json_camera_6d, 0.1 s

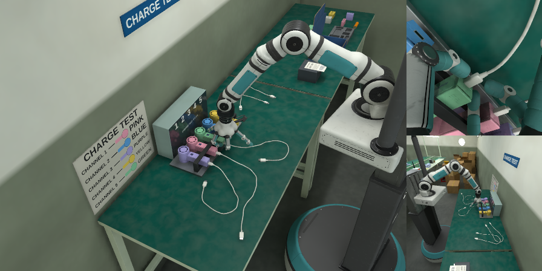R 107 42 1751, 4 75 66, -47 60 -65, 30, tips 0 -22 133, 113 -37 129, 12 18 133, -16 20 134, -113 -36 129. Base. Camera 1218, -7 -76 -65
{"arm": {"position": [0.107, 0.042, 1.751], "rotation": [0.881, 0.288, -0.376, -0.472, 0.601, -0.645], "gripper": 0.030, "thumb": [0.000, -0.022, 0.133], "index": [0.113, -0.037, 0.129], "middle": [0.012, 0.018, 0.133], "ring": [-0.016, 0.020, 0.134], "little": [-0.113, -0.036, 0.129]}, "base": [0.000, 0.000, 0.000]}

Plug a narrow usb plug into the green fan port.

{"arm": {"position": [0.107, 0.042, 1.751], "rotation": [0.880, 0.289, -0.376, -0.472, 0.600, -0.646], "gripper": 0.026, "thumb": [0.000, -0.021, 0.133], "index": [0.112, -0.036, 0.130], "middle": [0.013, 0.018, 0.133], "ring": [-0.014, 0.016, 0.133], "little": [-0.113, -0.037, 0.129]}, "base": [0.000, 0.000, 0.000]}
